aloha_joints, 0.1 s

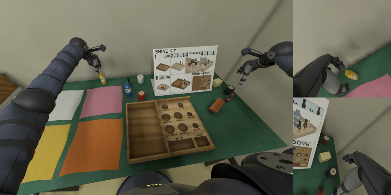R joints 34 86 -26 82 -115 67 -145, 498 -661 164, 0 0 -100, 78 -62 0, 96, tips 15 -12 123, 21 106 124, 4 106 125, -13 107 122, -28 104 102. L joints 80 12 -56 39 46 -66 22, 790 174 142, 0 0 -100, -100 0 0, 46, tips 15 -16 124, 24 -77 125, 6 -77 125, -10 -40 66, -21 -39 59. Torso joints 635. Base. Head -12 49. Camera 127 -17 544, 65 -14 -75, -21 -98 0
[1.397, 0.215, -0.983, 0.673, 0.798, -1.159, 0.380, 0.48, 0.015, -0.016, 0.124, 0.024, -0.077, 0.125, 0.006, -0.077, 0.125, -0.010, -0.040, 0.066, -0.021, -0.039, 0.059, 0.597, 1.496, -0.446, 1.425, -2.004, 1.168, -2.537, 1.00, 0.015, -0.012, 0.123, 0.021, 0.106, 0.124, 0.004, 0.106, 0.125, -0.013, 0.107, 0.122, -0.028, 0.104, 0.102, 0.635, 0.000, 0.000, 0.000, -0.210, 0.847]

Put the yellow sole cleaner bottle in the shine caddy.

[1.398, 0.200, -0.981, 0.635, 0.797, -1.135, 0.365, 0.48, 0.015, -0.016, 0.124, 0.024, -0.077, 0.126, 0.006, -0.077, 0.125, -0.010, -0.040, 0.066, -0.021, -0.039, 0.059, 0.614, 1.471, -0.441, 1.394, -2.032, 1.184, -2.539, 1.00, 0.015, -0.012, 0.123, 0.021, 0.106, 0.124, 0.004, 0.106, 0.125, -0.013, 0.107, 0.122, -0.028, 0.104, 0.102, 0.635, 0.000, 0.000, 0.000, -0.210, 0.847]
